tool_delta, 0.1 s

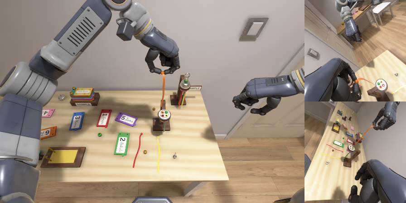R 299 361 269, -1 100 0, -91 -1 42, 6, tips 18 32 106, 18 62 108, 7 43 74, -10 40 66, -21 39 60. L 34 285 359, 0 100 0, -100 0 -1, 0, tips 17 -34 106, 19 -55 109, 7 -44 67, -10 -42 60, -22 -40 54. Base. Head 0 49. Camera 657, 0 76 65, 100 0 0

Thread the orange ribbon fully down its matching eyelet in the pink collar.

R500500500500500500501t500500500i500500500m500500500r500500500l500500500 Lt500498499i501504498m500500500r500500500l501500500 B500500500
